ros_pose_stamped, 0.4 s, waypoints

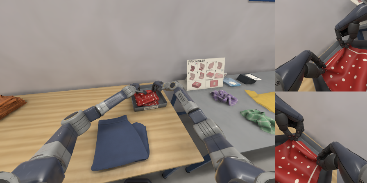R 756 -144 901, 27 27 -92, 84 40 37, 0, tips 17 38 125, 23 50 125, 6 49 126, -10 43 56, -22 42 51. L 727 -5 902, 35 -15 -93, -91 17 -37, 0, tips 14 -40 125, 25 -51 126, 7 -56 125, -10 -43 56, -22 -42 51. Base. Head 0 40. Camera 120 -1 1424, 76 0 -65, 0 -100 0
right_pose: {position: {x: 0.7560, y: -0.1438, z: 0.9005}, orientation: {x: 0.512, y: 0.836, z: 0.191, w: 0.046}}
right_gripper: {position: 0.0000}
right_thumb: {thumb_x: 0.0166, thumb_y: 0.0384, thumb_z: 0.1251}
right_index: {index_x: 0.0232, index_y: 0.0499, index_z: 0.1253}
right_middle: {middle_x: 0.0064, middle_y: 0.0487, middle_z: 0.1260}
right_ring: {ring_x: -0.0100, ring_y: 0.0431, ring_z: 0.0557}
right_little: {little_x: -0.0217, little_y: 0.0416, little_z: 0.0510}
left_pose: {position: {x: 0.7271, y: -0.0047, z: 0.9019}, orientation: {x: -0.622, y: 0.759, z: -0.172, w: 0.087}}
left_gripper: {position: 0.0000}
left_thumb: {thumb_x: 0.0135, thumb_y: -0.0399, thumb_z: 0.1251}
left_index: {index_x: 0.0251, index_y: -0.0513, index_z: 0.1261}
left_middle: {middle_x: 0.0067, middle_y: -0.0563, middle_z: 0.1251}
left_ring: {ring_x: -0.0101, ring_y: -0.0428, ring_z: 0.0559}
left_little: {little_x: -0.0219, little_y: -0.0420, little_z: 0.0509}
base: {forward: 0.0000, left: 0.0000, turn_left: 0.000}
head: {pan: -0.001, tilt: 0.701}

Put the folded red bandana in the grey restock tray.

right_pose: {position: {x: 0.7624, y: -0.1422, z: 0.8917}, orientation: {x: 0.513, y: 0.837, z: 0.185, w: 0.046}}
right_thumb: {thumb_x: 0.0215, thumb_y: 0.0818, thumb_z: 0.1001}
right_index: {index_x: 0.0172, index_y: 0.0296, index_z: 0.1146}
right_middle: {middle_x: 0.0033, middle_y: 0.0275, middle_z: 0.1117}
right_ring: {ring_x: -0.0101, ring_y: 0.0434, ring_z: 0.0555}
right_little: {little_x: -0.0211, little_y: 0.0409, little_z: 0.0515}
left_pose: {position: {x: 0.7337, y: -0.0032, z: 0.8937}, orientation: {x: -0.623, y: 0.759, z: -0.168, w: 0.083}}
left_thumb: {thumb_x: 0.0209, thumb_y: -0.0833, thumb_z: 0.1000}
left_index: {index_x: 0.0167, index_y: -0.0289, index_z: 0.1142}
left_middle: {middle_x: 0.0045, middle_y: -0.0374, middle_z: 0.1137}
left_ring: {ring_x: -0.0102, ring_y: -0.0430, ring_z: 0.0556}
left_little: {little_x: -0.0215, little_y: -0.0419, little_z: 0.0509}
base: {forward: -0.0001, left: 0.0001, turn_left: 0.000}
